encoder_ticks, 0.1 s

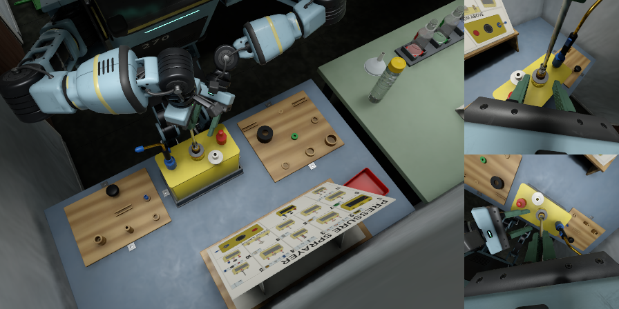R joints 145 28 -94 96 116 -96 25, 474 -105 385, -2 1 -100, 70 -72 -2, 7. L joints 130 26 -105 127 44 -46 71, 445 -64 268, 45 -64 -62, -82 -57 0, 46. Torso joints 396. Base. Camera 895 -215 1141, -35 20 -92, 49 87 0
3694,2362,981,3136,3367,953,2327,7,3531,2339,859,3495,2551,1522,2854,46,396,0,0,2048

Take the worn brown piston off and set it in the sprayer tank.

3694,2363,981,3136,3367,953,2327,4,3527,2333,858,3487,2548,1526,2851,46,396,0,0,2048
